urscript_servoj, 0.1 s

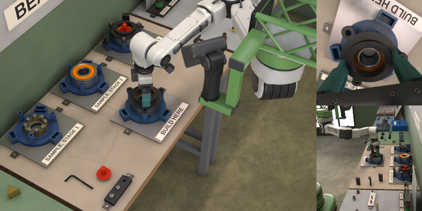R joints 52 93 -102 128 85 -79 39, 765 15 80, 0 0 -100, -60 80 0, 87. Torso joints 407. Base. Camera 91 1066 1364, 35 -59 -73, -86 -51 0
servoj([0.9138, 1.6285, -1.7761, 2.2325, 1.4846, -1.3750, 0.6722])
rq_move(19)
set_torso([0.407])
set_base([0.000, 0.000, 0.0000])

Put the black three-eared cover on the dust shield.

servoj([0.9140, 1.6251, -1.7790, 2.2336, 1.4794, -1.3747, 0.6738])
rq_move(35)
set_base([0.000, 0.000, 0.0001])
